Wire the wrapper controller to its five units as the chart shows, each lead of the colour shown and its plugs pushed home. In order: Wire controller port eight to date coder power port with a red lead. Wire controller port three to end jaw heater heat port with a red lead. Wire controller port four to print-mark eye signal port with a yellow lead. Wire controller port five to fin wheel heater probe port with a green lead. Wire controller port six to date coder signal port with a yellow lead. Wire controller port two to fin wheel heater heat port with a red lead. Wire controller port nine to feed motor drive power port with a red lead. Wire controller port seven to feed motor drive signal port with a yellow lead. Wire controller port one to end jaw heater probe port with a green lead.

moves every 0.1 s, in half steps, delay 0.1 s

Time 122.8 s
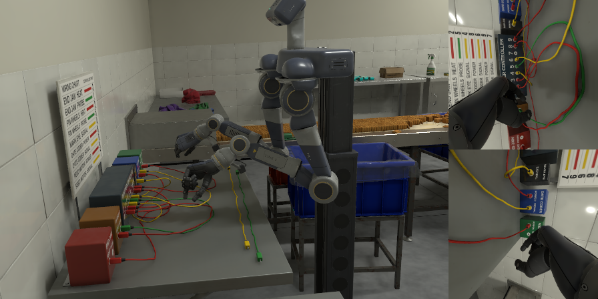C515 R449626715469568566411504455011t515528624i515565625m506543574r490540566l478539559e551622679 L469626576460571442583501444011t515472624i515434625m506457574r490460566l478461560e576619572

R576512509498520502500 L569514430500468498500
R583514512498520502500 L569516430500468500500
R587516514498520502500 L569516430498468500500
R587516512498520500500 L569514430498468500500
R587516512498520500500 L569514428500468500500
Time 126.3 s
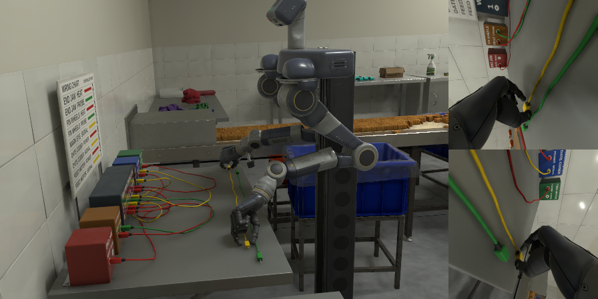C515 R499645722496571571400500494011t515528624i515565625m506543574r490540566l478539559e600598667 L510645533505571430600500507011t515472624i515434625m506457574r490460566l478461560e609599587

Lt500496500
Rt499503500i500497500 Lt499496500i500504500
Rt499503500i500497500 Li500504500
Rt500503500i500497500 Lt500496500i501504500
Rt500504500i500496500 Lt500498499i500502499
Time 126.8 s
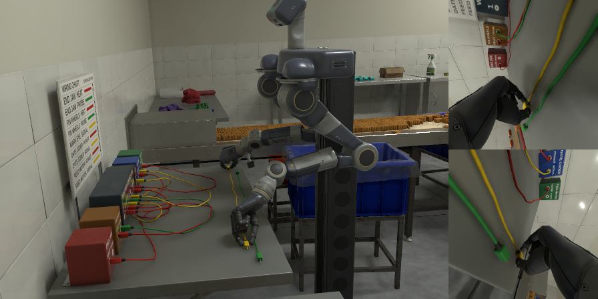C515 R499645722496571571400500494004t515533624i516561625m506543574r490540566l478539559e600598667 L510645533505571430600500507003t515466624i515439625m506457574r490460566l478461560e609599587

Rt500502499i500498499 Lt501492498i501507498m500500499r500500498l501500499
Rt501508497i501492497m500500498r500500498l501500499 Lt502487495i502513495m500500497r500500497l501500497
Rt501513495i502487495m500500497r500500497l501500497 Lt502485495i503514495r500500497
Rt501514495i502487495m500500497 Lt502485495i503515495m500500497r500500497l501500497
Rm500500497r500500497l500500498 Lm500500497r500500497
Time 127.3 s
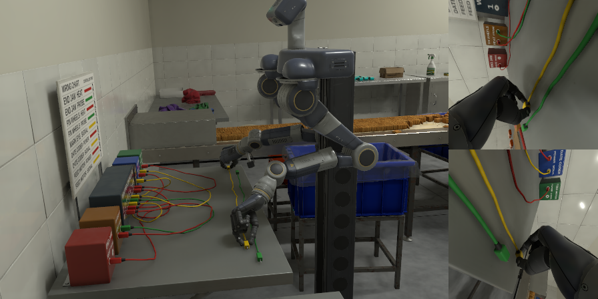C515 R499645722496571571400500494001t515535624i516559625m506543572r490540564l479539558e600598667 L510645533505571430600500507001t515465624i516441625m506457572r490460563l479461557e609599587

Rt502513496i502487495m500500497r500500497l500500498 Lm500500497r500500497l500500498
Rm500500497l500501498 Lm500500497r500500497l500500498
Rm500500497r500500497l501501498
Lm500500497r500499497l500499498
R500496500m500500497r500501497l500501498 L500496500
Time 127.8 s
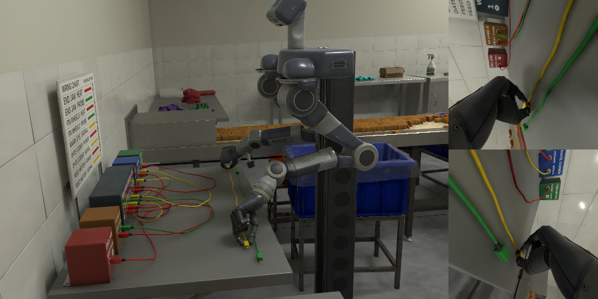C515 R499645722496571571400500494001t515535624i516559625m506544568r490540560l479540554e600598667 L510645533505571430600500507001t515464624i517441625m506457567r490460559l479461554e609599587

R498474500 L498474502498502500500m500500497l500499498
R490450499500500498500m500500497l500500498 L491450505498504500500
R458446498500498498500m500501498r499501498l500501498 L470446517500510500500m500499498r499499499l500499499
R424452497500494498500 L445452531500516500500
R408462498500492498500 L430460538500520500500
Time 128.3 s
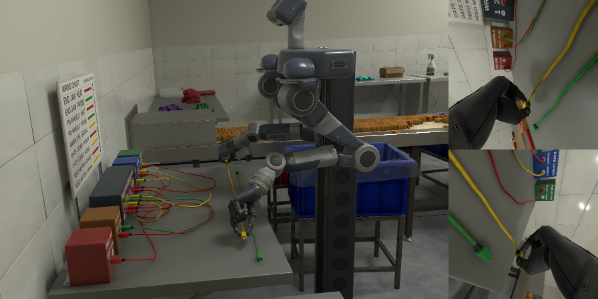C515 R495636722495570571400500493001t515535624i516559625m507544564r490541557l479541551e598601671 L507636535502571429600500503001t515465624i517441625m506456563r490459557l478459551e608600584

R402470497502490498500 L426468541500522500500m500499500r500498499
R402472497502490500500 L426472541500522500500
R404470497502490500500 L428472542500524500500
R410472496502490498500 L426472545500526500500
R414474496502488498500 L423472551502528500500
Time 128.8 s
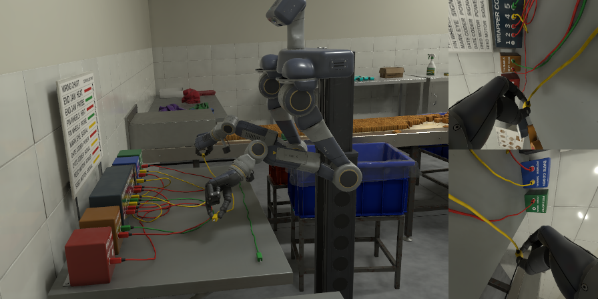C515 R468627721490570571401502485001t515535624i516559625m507545564r490542556l478542551e568619678 L487627546487570430598500482002t515465624i517441625m506455563r490457556l478459551e592613577

R420480497502480498500 L425476557502530500500
R426484499504474498500 L428482560500532500500t503486495
R436488500504470498500 L434488562500532500500
R444494501504466496500 L442492563500532502500
R452498502506464497500 L451498558502530502500
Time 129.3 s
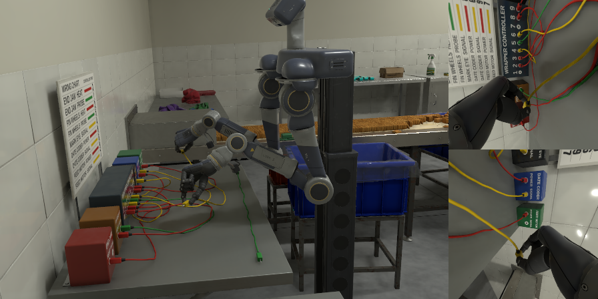C515 R445622720478568570406506465001t515535624i516559625m507545564r490542556l478542551e544622679 L465622562469571437589499455002t516464624i517441625m506455563r490457556l478459551e570621574

R460500502506464497500 L457502554502530500500
R466502501504464496500 L463504551500528500500
R470502501504464496500 L465506551500526502500
R474504502507464495500 L465506551502526502500
R476506502507464495500 L467506551502528500500
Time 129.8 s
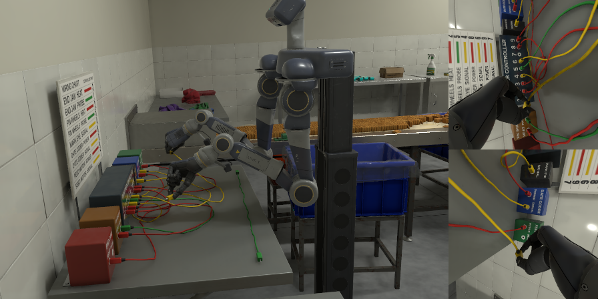C515 R432623721458566562424512436001t515535624i516559625m507545564r490542556l478542551e533621681 L452623578452570448573499432002t516464624i517441625m506455563r490457556l478459551e560622575

R478506504504464496500 L467508551500528500500
R480506504504464496500 L467508551500526500500
R482508504507466495500 L467508551502526500500
R482508502507466495500 L465508551502528500500
R480506502506464497500 L465508549500528500500
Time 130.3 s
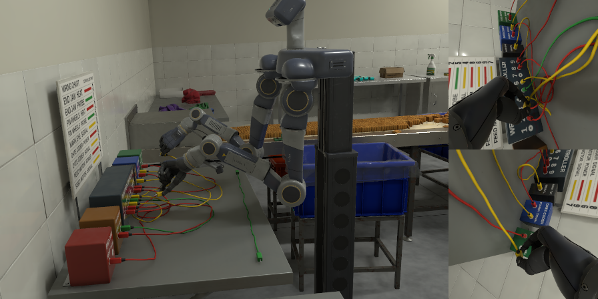C515 R425625721442565549451519415001t515535624i516559625m507545564r490542556l478542551e523619686 L441625594441571462554500416002t516464624i517441625m506455563r490457556l478459551e550622575

R480506504504464496500 L465506549500526502500
R482508504505464494500 L465506551502528502500
R482508504507466495500 L465508553502528500500
R484506503506470497500 L463508555500530500500
R484504503504472496500 L461508557500530500500
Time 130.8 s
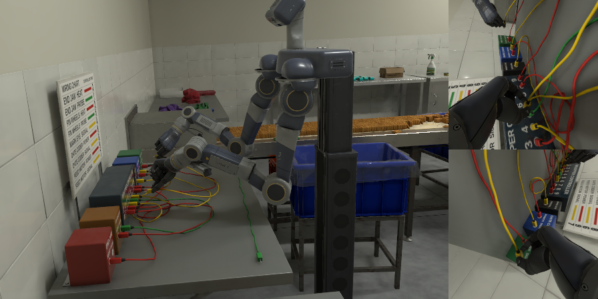C515 R418628722431566530483526405001t515535624i516559625m507545564r490542556l478542551e513613693 L430628609433571479530500404002t516464624i517441625m506455563r490457556l478459551e538620576

R478510502505472494500 L464512543502524500500
R472516501505472494500 L471514528502516500500
R474520500502480498500 L475520512500508500500
R478520496 L478522502
R488514497500498500500 L488516497
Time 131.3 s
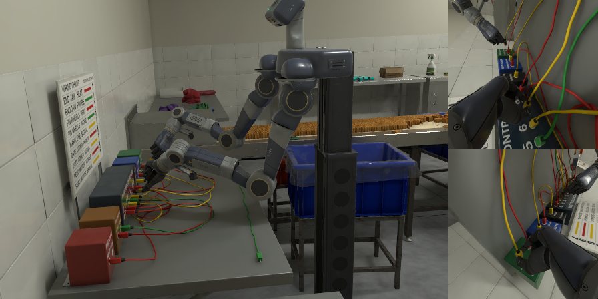C515 R411632722428568515508530405001t515535624i516559625m507545564r490542556l478542551e504606700 L420632620430571492511499401002t516464624i517441625m506455563r490457556l478459551e526617577

R494506497 L496506496
hold
hold
Lt503486495
L502500498
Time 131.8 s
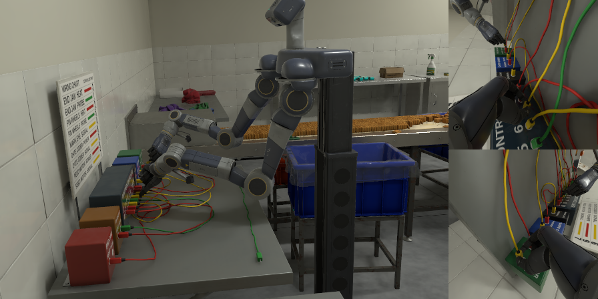C515 R409634722428568514509530405001t515535624i516559625m507545564r490542556l478542551e503605700 L418634620430571492511499401002t516464624i517441625m506455563r490457556l478459551e525616577

hold
hold
R504496496 L504498498
hold
R504496496
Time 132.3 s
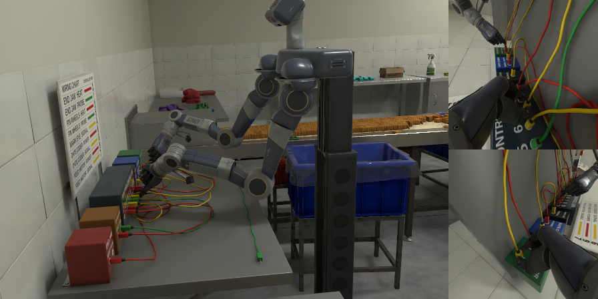C515 R409634722428568514509529405001t515535624i516559625m507545564r490542556l478542551e503605700 L418634620430571492511499401002t517464624i517441625m506455563r490457556l478459551e525616577

L502498496
R502498498
L502498498
hold
hold
R500498498 L502498498500504502500
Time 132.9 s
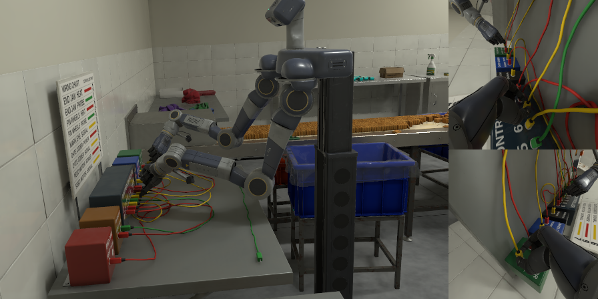C515 R409634722428568514509529405001t515535624i516559625m507545564r490542556l478542551e503606700 L418634620430571492511499401002t517464624i517441625m506455563r490457556l478459551e525616577

R496498496 L500496498500506502500
R495498493 L498496498502506502500
R493498493 L498498498502506502500
R492498495 L496498498
R492496497 L494498497500502500500
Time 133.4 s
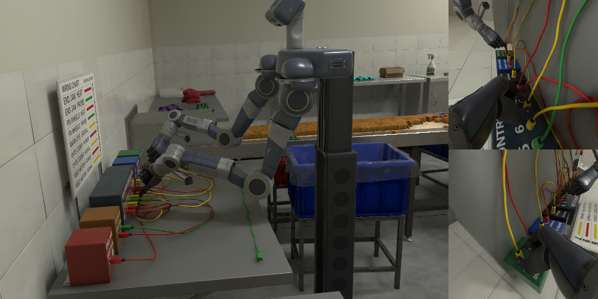C515 R408634721428568514509529405001t515535624i516559625m507545564r490542556l478542551e502605700 L418634620429570496506500400002t517464624i517441625m506455563r490457556l478459551e525616577

R490496497 L492498497
R488496497 L488498497
R490498497 L488498495t500487496i501515494
hold
R494500499502502502500
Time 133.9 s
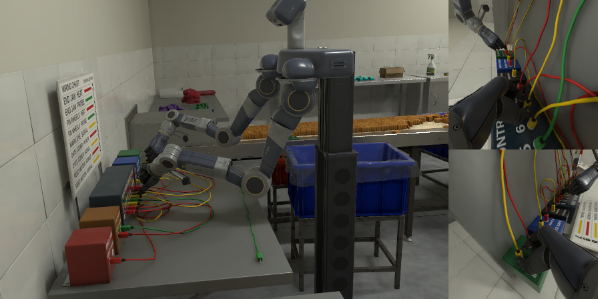C515 R406634721428568514509529405001t516535624i516559624m507545564r490542556l478542551e501603701 L416634620429570497505500400001t519464624i517441625m506455563r490457556l478459551e522615577

hold
R494498497 L494500495
Rt499514495i502488496m500500499r500501500
Lt498486495
hold
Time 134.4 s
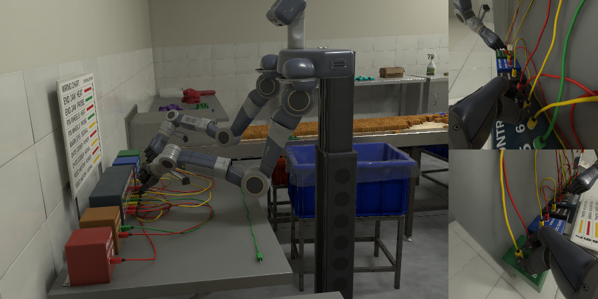C515 R405634720428567515508530405002t516535624i516558624m507545563r490542556l478542551e501604700 L416634620429570497505500400002t518465624i516442625m506455563r490457556l478459551e522615577

R494498499500498500500t500521492i504480492 Lt499478492i504521491
Rt500523491i504477490 L493500493500502502500t499476490i504524489
R492498499500498500500t500523490 L491500493t499476490i505524489
R490500497 L489500493
R482498498500494500500t501523490 L483500492500504500500
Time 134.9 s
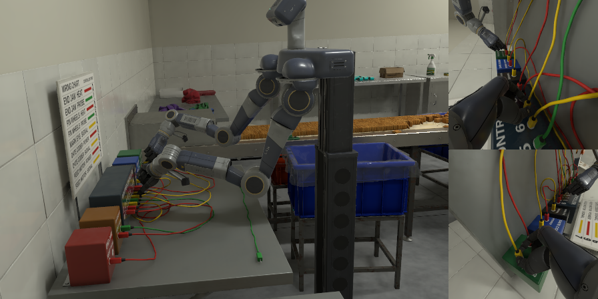C515 R405634721428568514510530405001t516536623i519558625m507545563r490543556l478542551e500603701 L416634620429570497503500400001t518464624i517441625m506455563r490457556l478459551e522615576

R474498500500486498500 L473498488500512500500
R474498498500494500500 L471500487500504502500
R478502494502512504500 L474502494500486502500
R482502494501514506500 L482500496500484502500t496477490i505525488
R484498499500500502500t500521492 L483498492500498502500t499475489i505524489
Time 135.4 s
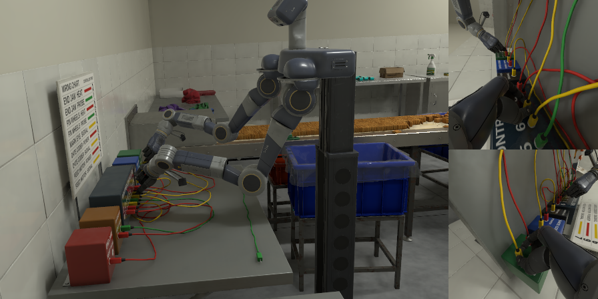C515 R403634721428569513511530405000t517537623i519559625m507545563r490543556l478542551e498600702 L414634619429571498502500400001t519464624i516442625m506455563r490457556l478459551e519613576

R484498501500494500500 L481498490500506502500
hold
hold
R490500499t500515495i501482493 L491500493t499482493i503517493
R496498500t500504499i500495499 L496500496t500495499i501505499
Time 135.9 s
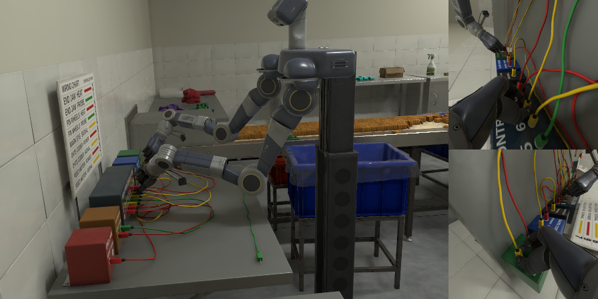C515 R403634721428569512512529405000t517537623i519559625m507545563r490543556l478542551e497600702 L414634619429571499500499400001t520464624i516442624m506455563r490457556l478459551e519613576

R500498500t500499500i500501500 L500498496t500501500i500499500
R502498498t500498500i500502500 L502498496t500502500i500498500
Rt500497500i500503500 L502496498t500503500i500498500
R506492497 L506490499t500503500i500498500
R517476491500504500500i500501500 L518476496500498500500t500503500
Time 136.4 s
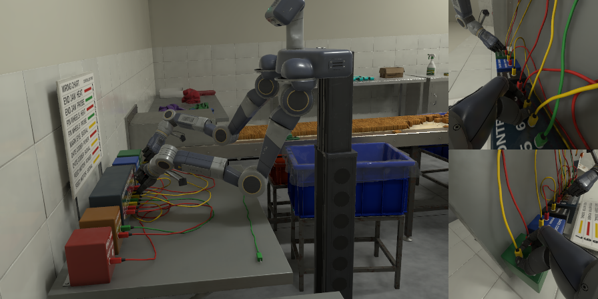C515 R403634721428568513512530405004t517534623i519562626m507545563r490543556l478542551e498601702 L414634619429570499501499400005t520466624i516439625m506455563r490457556l478459551e520614576

R528464484500510502500t499497500i499500500m500499503r500499502l500498502 L531462491500496500500t499503500m500500502r500501502l500501502
R530468479498520504500t499496501i498501500m500499507r500499504l500499503 L538468481502490500500t497503500i499499500m500502506r500503503l501503503
R526480478496528504500t498496501i497501500m500498507r500497505l501498506 L539482467502484500500t496502500i499498500m500501504r500501505l501502505
R520490480494530503500m500500506r500499506 L549492450500478500500m500502505r500501503
R516494481495530506500i498501500m500500505l500500503 L558496437500474500500m500502504r500500502l500500502
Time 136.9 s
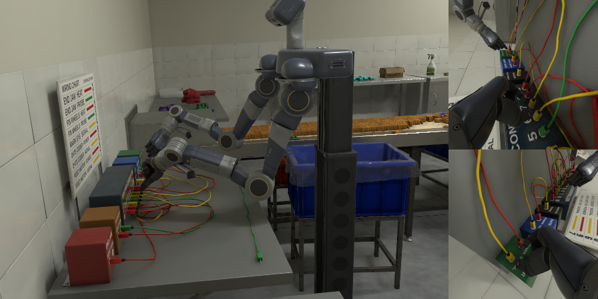C515 R409627717429567522497528404009t516530624i517564626m507543569r490541560l478540554e505608696 L422627615429570494509500400010t517471624i515436625m507456567r490459559l479461554e527617575

R516496479495532506500m500501503r500501503l500500502 L560496437500472500500t499501500m500501504r500500502l500500502
R520494480495534506500m499500502r500500502l500499502 L556496441500472500500r500500502
R520494480495534506500r500500502l501499502 L553496443500474500500m500499502r500500502
R518496480493536505500m500500501 L551496444500476500500r500500502l501500502
R518496480493536505500r500500501l500500501 L547496450498478498500m500499502r500500502
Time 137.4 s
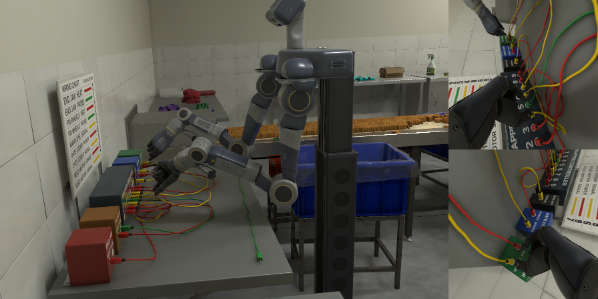C515 R414626713436565540466523409010t515529624i515565626m506543574r490540565l479539559e515615688 L437626598432570476534501406010t515472624i515435625m507458572r490459563l478461558e546622575

R520494480495536506500 L542498454498478498500r500500502
R522496480495536506500 L542498454500478500500l500500501
R524496480495534506500 L545496452500478500500r500501501
R530496481495534506500 L549496448500478500500
R536498481495536506500 L553496445500476500500
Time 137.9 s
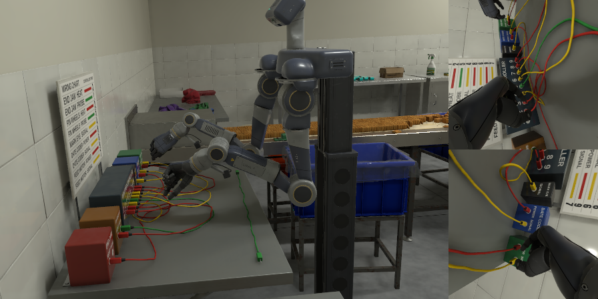C515 R420625708449565556436516425010t515529624i515565626m507543574r490540566l478539560e526620681 L449625584439570463553500415011t515472624i515435625m507457574r490459566l479461560e560622575

R542500484493536505500 L558498439500472500500
R548500484493534505500 L562500433500468500500
R555502487496532504500 L567504430500468500500
R563504492496528504500 L569506430500468500500
R571506494496522504500 L571508430498468500500
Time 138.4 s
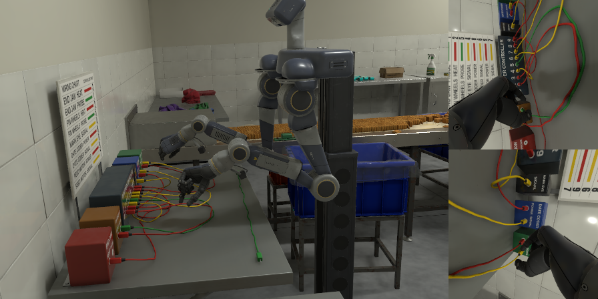C515 R432625704467566567414509449010t515529624i515565626m507543574r490540566l478539560e538622679 L466625566452570448574501432011t515472624i515435625m507457574r490460566l479461560e578619578

R577508497498518502500 L568512434498470500500
R588512500498518502500 L566514436500470500500
R598514501498518502500 L564512438500470500500
R600514501498518502500 L562512437500472498500
R600512501498518502500 L562514437500472498500
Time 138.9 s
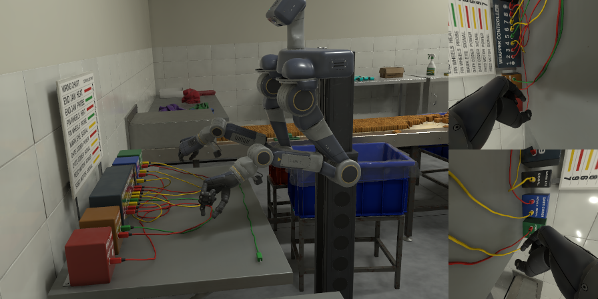C515 R456628703478567570406505466010t515529624i515565626m507543574r490540566l478539560e561621681 L485628546469570436590501457011t515472624i515435625m507457574r490460566l479461560e596610585

R602512501498516502500 L562514439500472500500
R602514501498516502500e604444523 L562514439500472500500
R602514501498518502500 L562514437498472500500
R600514501498518502500 L562514437500472500500
R598514501498518502500 L562514439500472500500e509486515
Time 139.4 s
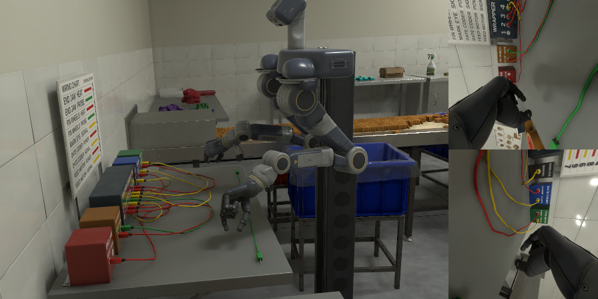C515 R484632703487569572402502481010t515529624i515565626m507543574r490540566l478539560e591607687 L503632529487571431598501482011t515472624i515435625m507457574r490460566l479461560e602603593

R594514501496516500500 L558514441500474500500e510488505
R574510499498514500500 L544510454500480500500e504494504
R550508501500510502500 L531506469500486498500
R528506501500506500500 L516504481498492498500
R512504501 L507502493498496500500
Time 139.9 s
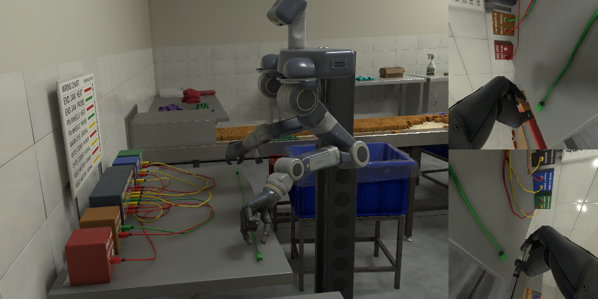C515 R507635703496570571400499494010t515529624i515565626m507543574r490540566l478539560e610586686 L517636515502571430600501503011t515472624i515435625m507457574r490460566l479461560e604601595

R504502502 L502500498
hold
hold
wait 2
R498500500 L498500500
R496502502 L496500502
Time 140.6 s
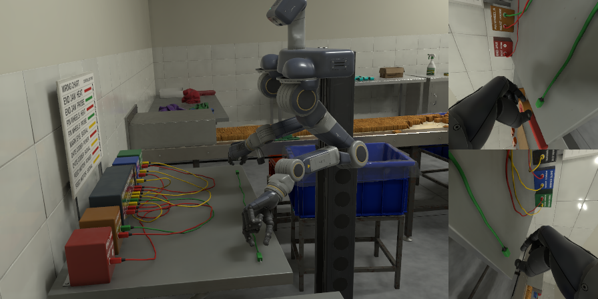C515 R509635704497570571400500495010t515529624i515565626m507543574r490540566l478539560e611584685 L518636514503571429600501505011t515472624i515435625m507457574r490460566l479461560e604601596

R498502502
hold
hold
R500518500498500500500 L502518502e507496495
R502538502 L504536504e511492493
R502538502498500502500 L502538504e506496497
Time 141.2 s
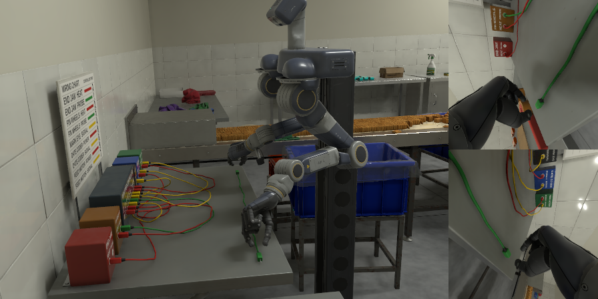C515 R508637704497570571400500495010t515529624i515565626m507543574r490540566l478539560e611585685 L518637514503571429600501505011t515472624i515435625m507457574r490460566l479461560e604601596

R500530500 L500530502e498500500
R500520500 L500520500
R498510500 L500510500
R498504500
hold
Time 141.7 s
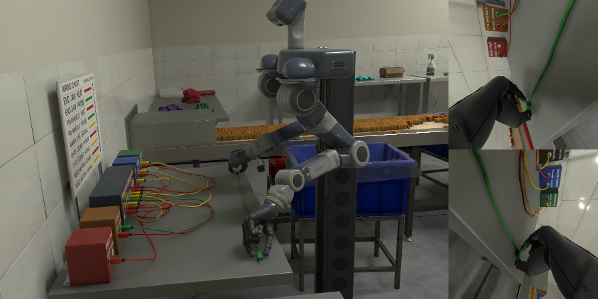C515 R509645704496571570400499495010t515529624i515565626m507543574r490540566l478539560e610586685 L518645514503571429600501505011t515472624i515435625m507457574r490460566l479461560e604600596

L500500500
hold
Rt500504500i501495500 Lt499497500i500503500
Rt500505500i501494500 Lt499496500i500504500
Rt500505500i501494500 Lt500496500i501504500
Rt499504500i500494500 Lt500497500i500504500
Rt500501500i500498500 Lt500497500i500504500
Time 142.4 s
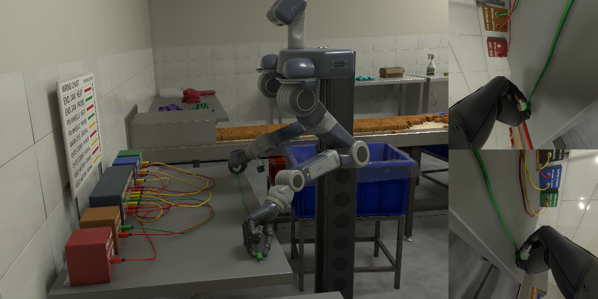C515 R508645704496571570400499495004t515533624i516560626m507543574r490540566l478539560e610587685 L518645514503571429600501505006t515468624i515438625m507457574r490460566l479461560e604600596

Rt501506498i501493497m500500499r500500499l500500499 Lt500497500i500504500
Rt501512496i502488495m500500497r500500497l501500497 Lt500499500i500502500
Rt502516494i503485494 Lt501493498i501507497m500500499r500500499l500499498
Ri502486495m500500497r500500497l501501497 Lt501487496i502513495m500500497r500500497l501500497
Ri502485495m500500497r500500497l501501497 Lt502485495i503514494l501500497
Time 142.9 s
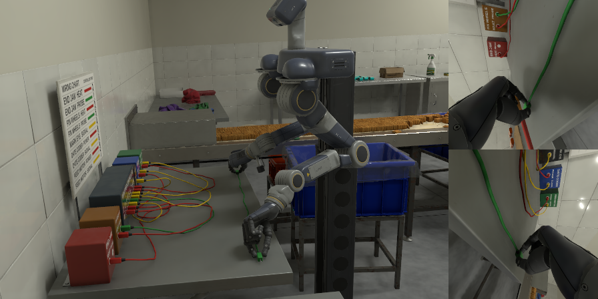C515 R508645704496571570400499495001t515534624i516558625m507543572r490540564l479539557e610587685 L518645514503571429600501505003t515467624i516441625m507457574r490460566l479461559e604600596

Rt501515495m500500497r500500497 Lt502485495i503514495m500500497r500500497l501500497
Rm500500497r500500497l500500498 Li502514495m500500497r500500497
Lm500500497r500500497l500500498
Ri503485494m500500497r500501497l500500498 Lm500500497r500500497l500500498
hold
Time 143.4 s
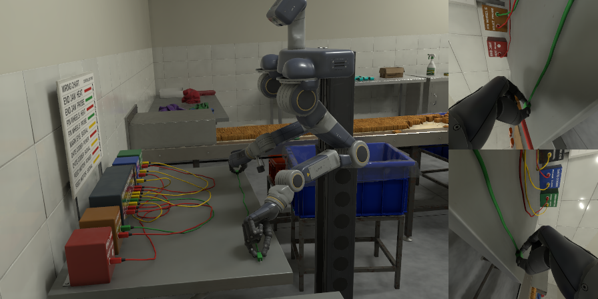C515 R508645704496571570400499495001t515535624i516558626m507544568r490540559l479540554e610587685 L518645514503571429600501505001t515466624i516442625m507457569r490460561l479461555e604600596

Rm500500497l500501498 Lm500500497r500499497l500499498
R500496500r499501498 L500496500
R498472498500498500500 L496472500m500500497l500499498
R493448491500494500500m500501498r500501499l500501499 L488448499500500498500
R471446469500482498500 L458446498500504498500m500499498r499499499l500499499
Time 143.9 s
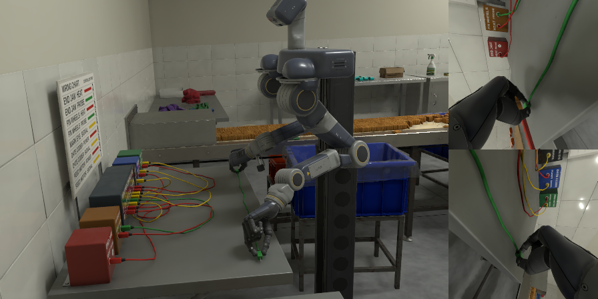C515 R508642704496571570400499495001t515535624i517558625m507544564r490542556l478541551e610586685 L518642514503571429600500505001t515466624i516442625m507456565r490459557l479460552e604600595

R447456447500470498500 L428454496500506498500
R434464436500466500500 L410464494498508498500
R432470432500464500500 L406470494498508498500r500498499l500499500
R432472432500462500500 L408472494498508500500
R434472434500462502500t503514495r499501500 L412472494498508500500
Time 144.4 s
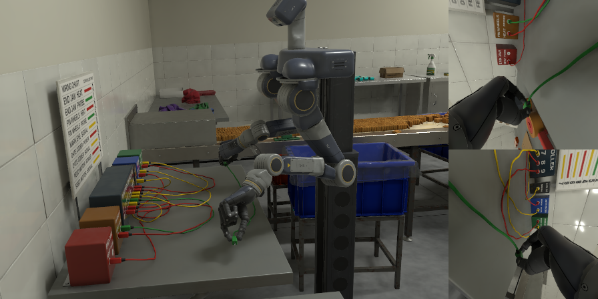C515 R494630690478571567405500469002t515535624i517558625m507545562r490542556l478542551e602596691 L499630513501570429600498500002t515466624i516442625m507455563r490458556l478458551e588614585

R436472434500462502500 L418474495500510500500
R434472432500462500500 L424478495500510498500
R436476428500464500500 L430482496498514498500
R439480424498464500500 L436484496496518498500
R443484421498466500500 L442488497496522498500
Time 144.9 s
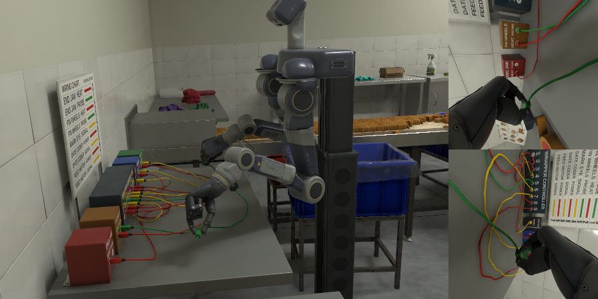C515 R474623670455570555422500437002t516534624i517558625m507545562r490543556l478542551e580613692 L476624512495569428599497489002t515466624i516442625m507455563r490457556l478458551e561622578

R449488417500468500500 L446492497496526498500
R454494413500468500500 L450494495496530496500
R458500412498470502500 L452498496496532496500
R462504412498474502500 L458500498494534495500
R468506413500476500500 L464500499494536495500
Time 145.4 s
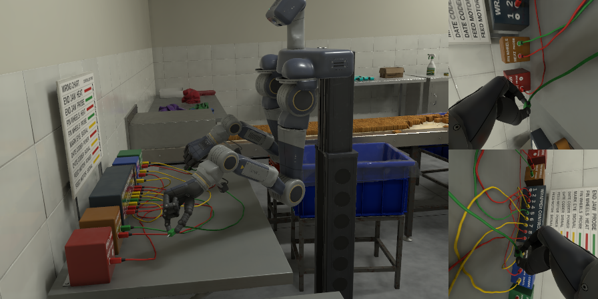C515 R459621645441571539445500416002t516534624i517558625m507545562r490543556l478542551e557622685 L460622510479567429593492465002t515466624i516442625m507455563r490457556l478458551e546622575

R470506411500476500500 L468502497494536495500
R470508411498476500500 L472506497495536493500
R470508413498476502500 L476508498495538493500
R469508417498478502500 L478506498494538495500
R471508419498478500500 L480506498494536495500
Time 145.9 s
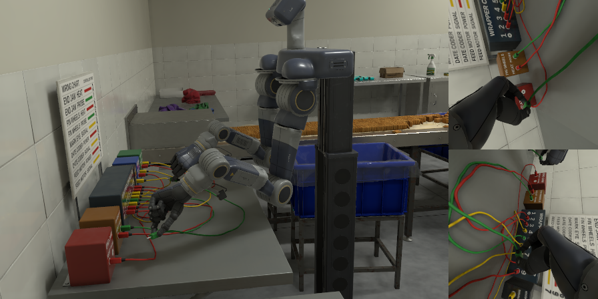C515 R449623620434571524466500406002t516534624i517558625m507545562r490543556l478542551e539622678 L450624510459565437575484435002t515466624i516442625m507455563r490457556l478458551e535620570

R471508417500478500500 L480508498495536493500
R469508417500478500500 L480508498495536493500
R469508417498478502500 L480508496497536494500
R469508417498478502500 L480508496497536494500
R470508415498476500500 L480506498495536493500
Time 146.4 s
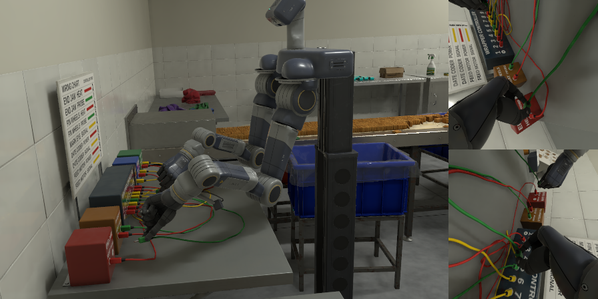C515 R439626595430571510486500401002t516534624i517558625m507545562r490543556l478542551e523618670 L443627509443566451547477415002t515466624i516442625m507455563r490457556l478458551e526616563

R470508415498476500500 L484504499494530495500
R467510417498478500500 L484504499496526496500
R472510433498482500500 L480510500496526496500
R476512454498486502500 L476516498496526496500
R476520476498492502500 L474520500496518496500
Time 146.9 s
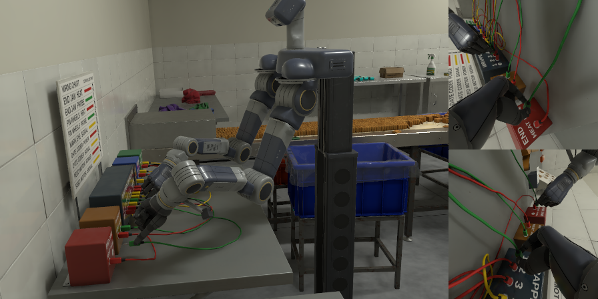C515 R430628572430571496506500400002t516534624i517558625m507545562r490543556l478542551e508609659 L436629509433567466519471406002t515466624i516442625m507455563r490457556l478458551e519610554

R477524492 L476522500498508498500
R486518501 L486516501500504500500
R494508501 L494506501
hold
hold
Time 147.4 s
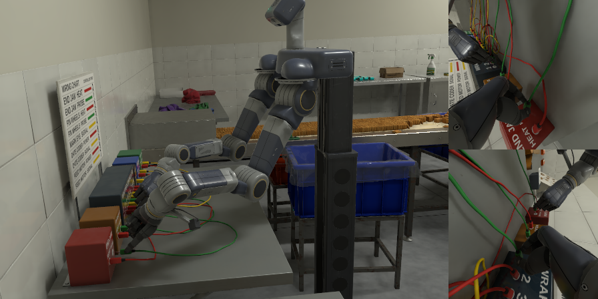C515 R425633568429570493509500400002t516534624i517558625m507545562r490543556l478542551e504605657 L431634508432568472509470405002t515466624i516442625m507455563r490457556l478458551e515606551

hold
R502500504
hold
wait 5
Rt503515495
R504496502 L504496502
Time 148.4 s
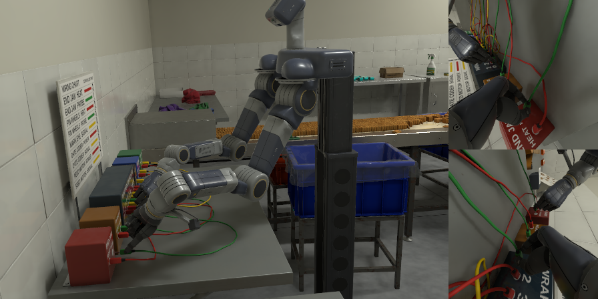C515 R425634568429570493509500400002t516534624i517558625m507545562r490543556l478542551e505605657 L431634508432568472509470405002t515466624i516442625m507455563r490457556l478458551e515606551

R506496505
L504496504
R502498502
L502498502
hold
